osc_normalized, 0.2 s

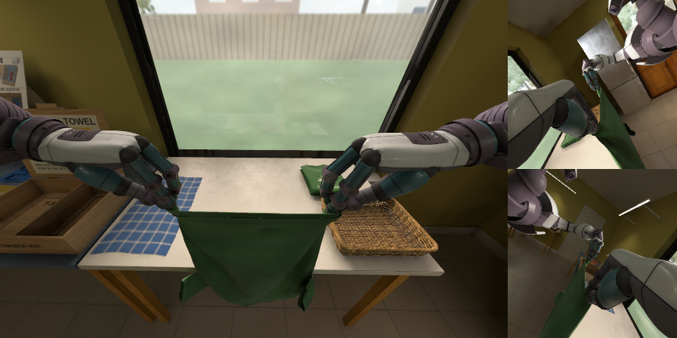R 438 -143 367, 4 47 -88, 10 87 48, 0, tips 20 48 154, 30 62 155, 6 62 155. L 448 160 365, 3 -47 -88, -7 88 -47, 0, tips 19 -51 154, 25 -65 155, 7 -63 155. Base. Head 0 35. Camera 232 0 581, 82 0 -57, 0 -100 0

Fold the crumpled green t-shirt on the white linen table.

[0.007, -0.003, -0.225, 0.000, 0.000, 0.000, 1.00, 0.000, 0.000, 0.000, 0.000, 0.000, 0.000, 0.000, 0.000, 0.000, 0.005, -0.001, -0.229, 0.000, 0.000, 0.000, 1.00, 0.000, 0.000, 0.000, 0.000, 0.000, 0.000, 0.000, 0.000, 0.000, 0.000, 0.000, 0.000, 0.000, 0.000]
